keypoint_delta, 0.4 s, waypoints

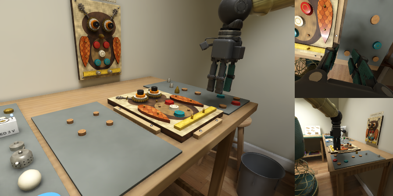R 246 145 545, -1 100 -1, 79 1 62, 39. Camera 1008, 1 34 94, 100 -3 0

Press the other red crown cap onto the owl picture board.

R588513534511501490491500510
